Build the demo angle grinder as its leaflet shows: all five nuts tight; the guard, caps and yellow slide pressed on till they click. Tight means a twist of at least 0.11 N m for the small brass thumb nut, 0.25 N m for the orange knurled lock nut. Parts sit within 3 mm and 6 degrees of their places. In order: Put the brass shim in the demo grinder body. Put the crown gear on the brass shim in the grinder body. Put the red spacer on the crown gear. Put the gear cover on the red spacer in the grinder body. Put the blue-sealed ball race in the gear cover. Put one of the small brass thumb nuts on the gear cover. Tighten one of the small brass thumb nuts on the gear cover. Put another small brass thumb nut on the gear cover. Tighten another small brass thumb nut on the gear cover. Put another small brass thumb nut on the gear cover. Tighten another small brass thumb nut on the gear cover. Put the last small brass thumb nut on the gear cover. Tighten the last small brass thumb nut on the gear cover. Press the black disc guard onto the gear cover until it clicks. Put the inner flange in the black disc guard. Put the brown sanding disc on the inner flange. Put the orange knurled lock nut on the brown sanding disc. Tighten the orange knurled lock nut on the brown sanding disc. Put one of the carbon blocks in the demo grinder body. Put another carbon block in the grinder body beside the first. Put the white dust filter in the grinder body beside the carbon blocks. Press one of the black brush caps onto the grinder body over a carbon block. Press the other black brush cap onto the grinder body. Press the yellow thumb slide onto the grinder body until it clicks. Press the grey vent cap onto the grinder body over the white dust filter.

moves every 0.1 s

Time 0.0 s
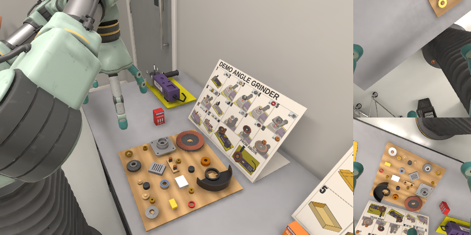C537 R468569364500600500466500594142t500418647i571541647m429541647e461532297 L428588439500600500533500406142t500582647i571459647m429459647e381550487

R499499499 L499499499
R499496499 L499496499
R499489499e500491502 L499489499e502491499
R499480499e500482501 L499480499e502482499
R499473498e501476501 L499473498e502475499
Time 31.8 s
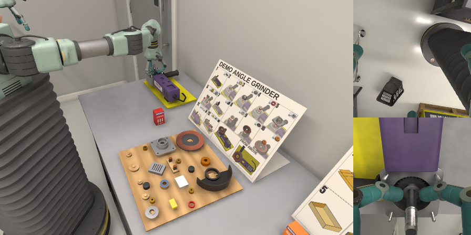C537 R472641544501600498400501502027t500478633i518510633m481510632e457574476 L306576540500600500595500468142t500582647i571459647m429459647e239538533

hold
Rm500501500
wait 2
R499485498
R499470497i499500500
R501457491t500503499i496498498m503499499
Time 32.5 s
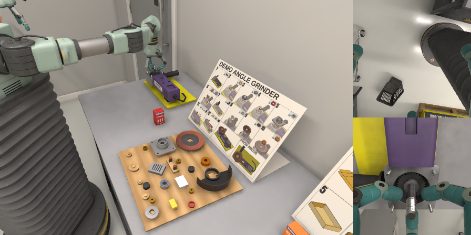C537 R472634544501600499400501502029t500477632i519511633m480511632e457571476 L306577540500600500595500468142t500582647i571459647m429459647e239538533

R503455482t500502500i498499500m502499500
R507465464t500502499i498498498m502499499
R509478449t500499501i501500501m499500501
R512489439t500501499i498499499m502499499
R513493438t500503499i495497498m505497498
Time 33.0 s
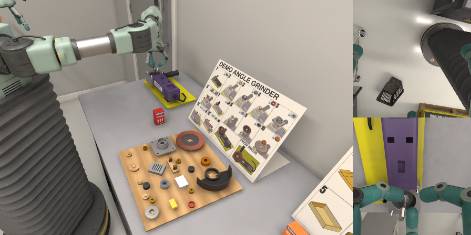C537 R476622524502600499400502502024t500479632i517510632m483510632e468563457 L306576540500600500595500468142t500582647i571459647m429459647e239538533

R513496438t500500501i500501501m500500501
R512497438t500499501i502501501
R511497438
R512497438
R512498438
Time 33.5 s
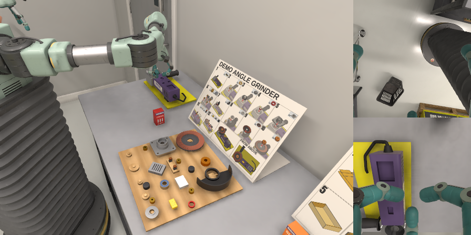C537 R482622496502600499400502502025t500479632i517510632m483510633e474564428 L306576540500600500595500468142t500582647i571459647m429459647e239538533

R512499438500500501500
R512500438
R512500438
R512500438
R512500438
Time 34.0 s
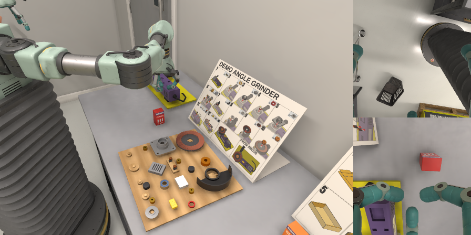C537 R489622467501600499400501502025t500479632i518510632m482510633e472566401 L306576540500600500595500468142t500582647i571459647m429459647e239538533

R511501438
R511502438e481507453
R512503438e480507455
R512504439e479507459
R512504439500500500500e478505462
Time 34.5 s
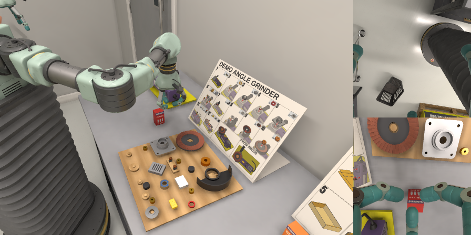C537 R495624438501600499400501502025t500479632i518510632m482510633e463569377 L306576540500600500595500468142t500582647i571459647m429459647e239539533

R512504439e477503464
R512505438e476501466
R511506438e476500469
R511507439e477501473
R512507439500500500500
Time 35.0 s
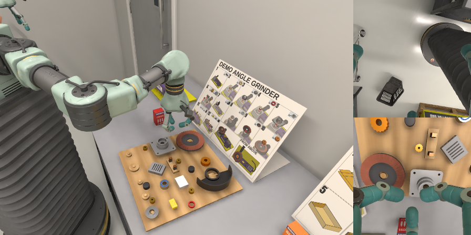C537 R501628409500600500400500502025t500479632i518510632m482510633e452570361 L306576540500600500595500468142t500582647i571459647m429459647e239538533

R512509439
R512510439
R511512440e485503486
R511513440e487506489
R511516441
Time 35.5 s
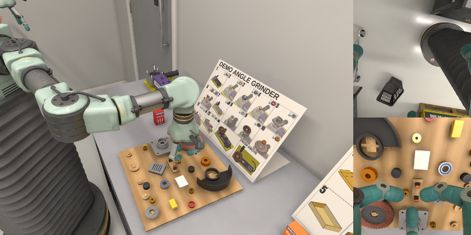C537 R508634381500600500400500502025t500479632i518510632m482510633e443571353 L306577540500600500595500468142t500582647i571459647m429459647e239539533

R512518442
R511523444500500500500
R510526448
R507528458e503518505
R505529469
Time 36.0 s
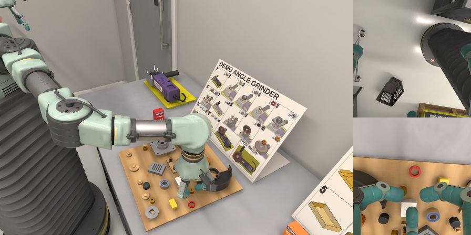C537 R513646357499600501400499502025t500479632i518510632m482510633e443575353 L306577540500600500595500468142t500582647i571459647m429459647e239538533

R503526481
R501519490
R499510497
R499503499
hold
hold
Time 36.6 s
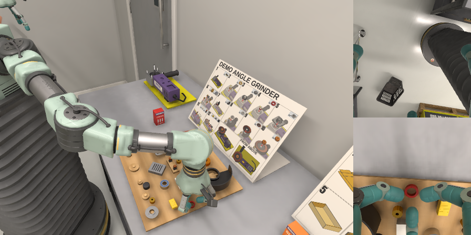C537 R513653353500600500400500502025t500479632i518510632m482510633e445581355 L306576540500600500595500468142t500582647i571459647m429459647e239539533

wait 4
R499498500
hold
hold
R499503500
R499507500
R499509500
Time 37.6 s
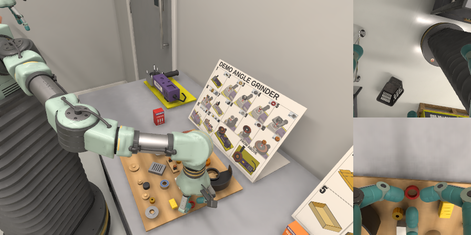C537 R514655354500600500400500502025t500479632i518510632m482510633e445581356 L306576540500600500595500468142t500582647i571459647m429459647e239539533

R499508500
R499506500
R499504499
R499502499
hold
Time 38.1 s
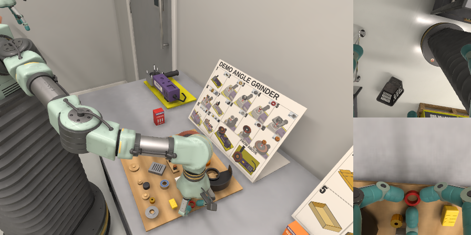C537 R514658354500600500400500502025t500479632i518510632m482510633e445583356 L306576540500600500595500468142t500582647i571459647m429459647e239539533

hold
Rt500505500i497498500m504498500
Ri496498500m505497500
Rt500505500i496498500
Rt500504500i496498500m505497499
Rt500500499i498499499m503499498
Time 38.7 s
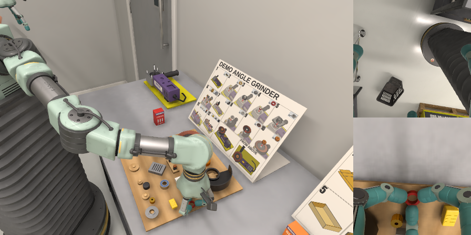C537 R514658354500600500400500502016t500484633i515508633m486508634e445583357 L306576540500600500595500468142t500582647i571459647m429459647e239539533

Rt500502498i495497497m505497496
hold
R499496499i496498497m504498497
R499493500
R499489500
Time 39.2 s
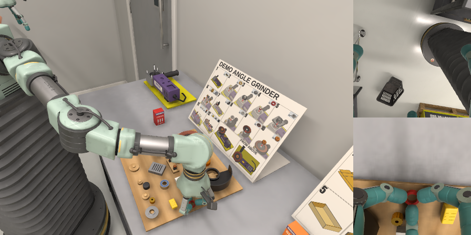C537 R514657354500600500400500502016t500484632i515508632m487507632e445583356 L306576540500600500595500468142t500582647i571459647m429459647e239539533

R498486500
R498484499
R498484499
R499489499
hold
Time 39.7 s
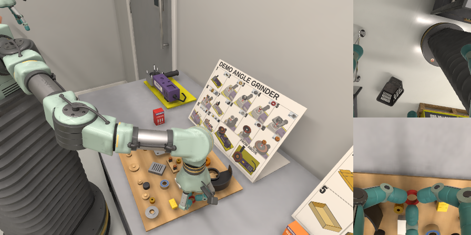C537 R514651354500600500400500502016t500484632i515508632m487507632e445579355 L306576540500600500595500468142t500582647i571459647m429459647e239539533

R499498500
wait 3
Rm503498498
hold
R499498498
hold
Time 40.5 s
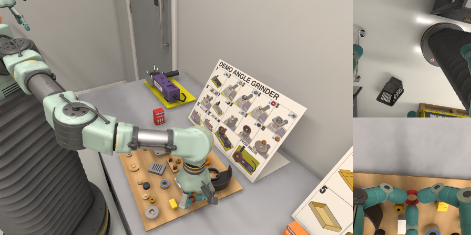C537 R514651354500600500400500502016t500484632i514508632m487507632e445579355 L306576540500600500595500468142t500582647i571459647m429459647e239539533

hold
R498499500
hold
hold
R497489508e496497497
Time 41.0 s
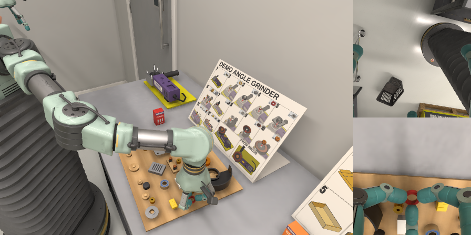C537 R513651354500600500400500502016t500484632i514508632m487507632e444579355 L306576540500600500595500468142t500582647i571459647m429459647e239539533

R495479519e496493495
R491474536
R488475548
R486478557
R486481559e504495503
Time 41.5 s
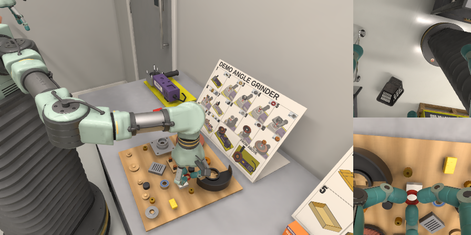C537 R510642371500600500400500502016t500484632i514508632m487507632e442574352 L306576540500600500595500468142t500582647i571459647m429459647e239539533

R486484560e508500507
R487486561
R486487561
R485487561
R485488561e520499520
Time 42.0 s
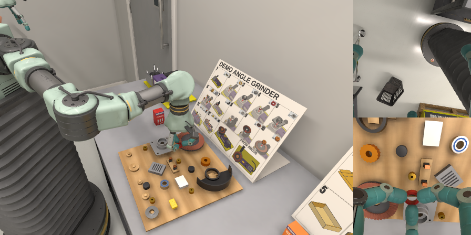C537 R503635400500600499400500502016t500484632i514508632m487507632e448573357 L306576540500600500595500468142t500582647i571459647m429459647e239538533

R486489561e522503524
R486490562t500503498i496497497m502499499
R486489562
R485490561
R485491561t500502498i497498498
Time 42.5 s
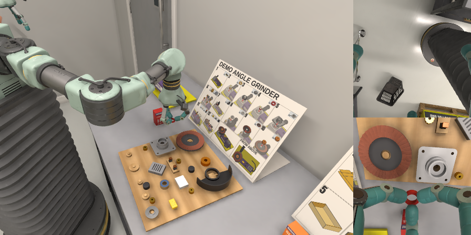C537 R497631429500600500400500502016t500484632i514508632m487507633e459572370 L306576540500600500595500468142t500582647i571459647m429459647e239538533

R485491561i498498498m501499499
R485491562500500499500
R485491562
R485492562
R486493561501500500500
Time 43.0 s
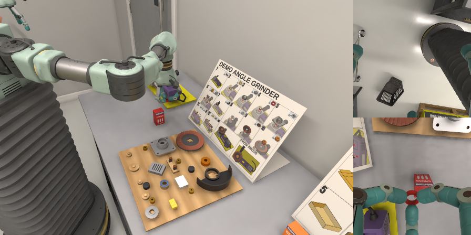C537 R491628458501600499400501502016t500484632i514508632m487507632e470568391 L306576540500600500595500468142t500582647i571459647m429459647e239538533

R486493561
R485493561
R485493562e508489561
R485494562e505489563
R485493562e501489564
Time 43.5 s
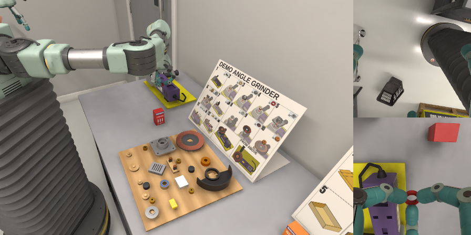C537 R484625488501600499400501502016t500484632i514507632m486507633e475563418 L306576540500600500595500468142t500582647i571459647m429459647e239538533

R485494561e497492563
R486494561e493494563
R486496561e489496564
R485496561e484495565
R485497561e479497566
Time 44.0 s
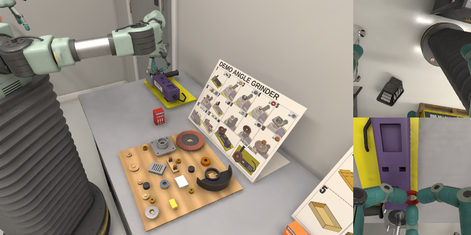C537 R478624517500600499400500502016t500484632i514507632m486508633e471560447 L306576540500600500595500468142t500582647i571459647m429459647e239538533

R486498559e475500565
R487498553e473502560
R488500545m502498499e473503552
R491503532i497498499e478507539
R494503522
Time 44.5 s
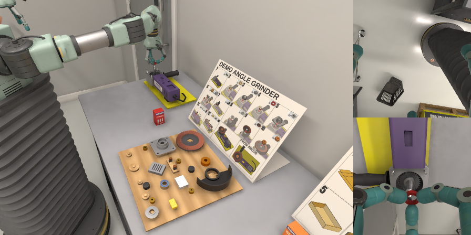C537 R472624542500600499400500502016t500484632i514507632m486507633e460561472 L306577540500600500595500468142t500582647i571459647m429459647e239538533

R497502510
R499502503500500499500i497498498
R500499499
hold
hold
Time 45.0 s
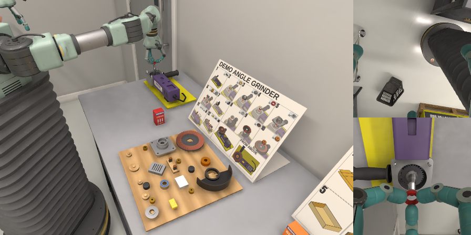C537 R472625545501600499400501502016t500484632i514507632m486507633e457562475 L306577540500600500595500468142t500582647i571459647m429459647e239538533

hold
hold
hold
R500498498
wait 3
R499502498502500502500
R498504498504500504500
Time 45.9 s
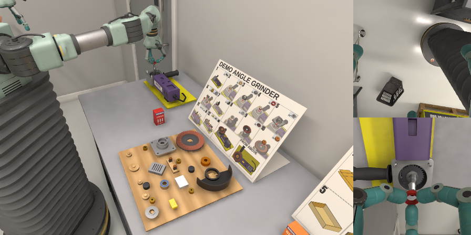C537 R472626544501600500400501502016t500484632i514507632m486507633e458562475 L306577540500600500595500468142t500582647i571459647m429459647e239538533

R499507498504500504500
R499508498
R499510498
R498511499
R498511499m503497498
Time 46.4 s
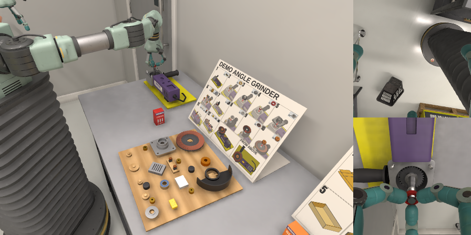C537 R472630544497600503400497502016t500484632i514507632m486507633e459565473 L306576540500600500595500468142t500582647i571459647m429459647e239538533

R499510499
R499509499
R499508499
R499507498
R499504498t500502499i498499498m502498498
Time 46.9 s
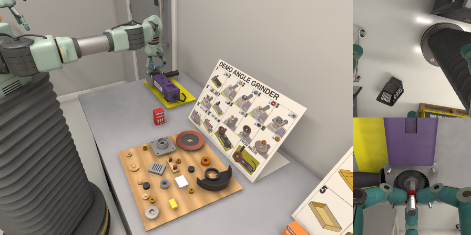C537 R472635544497600503400497502016t500483632i514507632m486507633e459568473 L306577540500600500595500468142t500582647i571459647m429459647e239538533

R499502499t500501500i499500500m501499500
Rt500499500i501500500m499500500
Rt500498500i502501500m498501500
R499498498t500496500i503502500m497502500
Rt500497500m496503500
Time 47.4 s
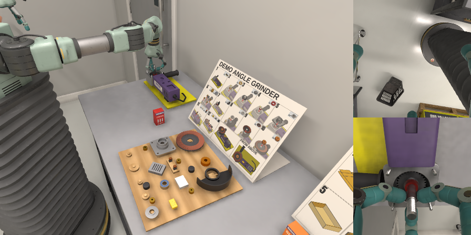C537 R472636544497600503400497502019t500481632i516508632m485508633e459569473 L306577540500600500595500468142t500582647i571459647m429459647e239538533

Ri502502501
Rm499502500
Rt500500501
hold
hold
R499485499
